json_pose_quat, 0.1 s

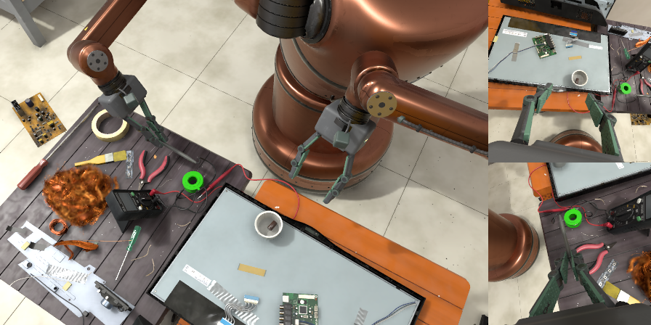R 161 -572 64, 38 33 -87, 67 -74 1, 9. L 438 -254 189, 29 -42 -86, -82 -57 0, 80. Camera 766 -481 1020, -44 10 -89, 26 97 -2
{"right": {"position": [0.161, -0.572, 0.064], "rotation": [0.090, -0.901, -0.348, -0.243], "gripper": 0.009}, "left": {"position": [0.438, -0.254, 0.189], "rotation": [0.121, 0.854, -0.449, 0.232], "gripper": 0.080}}

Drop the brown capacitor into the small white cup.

{"right": {"position": [0.134, -0.573, 0.035], "rotation": [0.093, -0.904, -0.336, -0.247], "gripper": 0.000}, "left": {"position": [0.438, -0.255, 0.189]}}
